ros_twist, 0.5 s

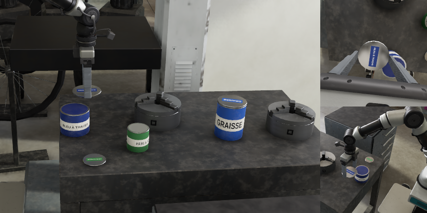R 501 224 123, 1 0 -100, 0 -100 0, 100. Camera 417 -1532 900, 18 88 -43, 98 -17 6

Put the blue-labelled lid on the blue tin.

twist: {linear: {x: -0.015, y: -0.029, z: 0.003}, angular: {x: 0.00, y: 0.00, z: 0.00}}
gripper: {position: 0.090}
